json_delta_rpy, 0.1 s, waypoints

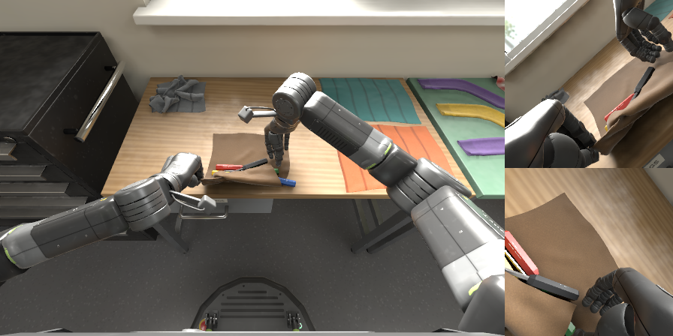R 485 -66 821, -41 -10 -91, 88 23 -42, 30, tips 15 25 125, 21 69 125, 4 69 126, -12 70 122, -27 72 109. L 409 143 830, 26 -4 -97, -95 17 -26, 0, tips 13 -41 125, 20 -52 126, 3 -48 126, -13 -47 122, -27 -49 109. Base. Head 0 52. Camera 100 1 1338, 56 0 -83, 0 -100 0

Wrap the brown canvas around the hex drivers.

{"right": {"position": {"x": 4.0, "y": 0.0, "z": 3.9}, "thumb": {"thumb_x": 0.2, "thumb_y": 0.1, "thumb_z": 0.0}, "index": {"index_x": 0.0, "index_y": -0.3, "index_z": 0.4}, "middle": {"middle_x": 0.0, "middle_y": -0.1, "middle_z": 0.0}, "ring": {"ring_x": -0.6, "ring_y": -0.4, "ring_z": -0.1}}, "left": {"position": {"x": 0.5, "y": 0.2, "z": -0.3}, "thumb": {"thumb_x": 4.3, "thumb_y": -23.8, "thumb_z": -10.1}, "index": {"index_x": -0.2, "index_y": 15.7, "index_z": -6.0}, "middle": {"middle_x": 1.4, "middle_y": 7.6, "middle_z": -3.6}, "ring": {"ring_x": 0.0, "ring_y": -0.2, "ring_z": 0.0}, "little": {"little_x": -0.3, "little_y": -0.3, "little_z": 0.0}}, "head": {"pan": -0.1, "tilt": 0.0}}
